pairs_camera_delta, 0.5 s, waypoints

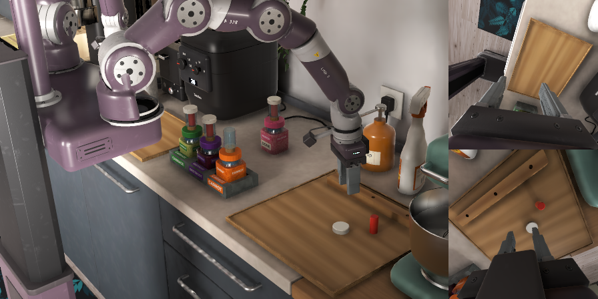R 294 81 1557, 12 87 47, 24 44 -87, 38. L -303 -178 1986, 4 89 45, 70 -34 62, 69. Base. Camera 914, -5 -89 -46

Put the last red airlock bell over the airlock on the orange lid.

R: position x=+57 y=+49 z=-26 rotation rx=-0.8 ry=+4.0 rz=+6.0 | L: position x=+0 y=+0 z=-1 rotation rx=-0.1 ry=+0.0 rz=+0.0 | base forward=+0 left=+0 turn_left=+0.0
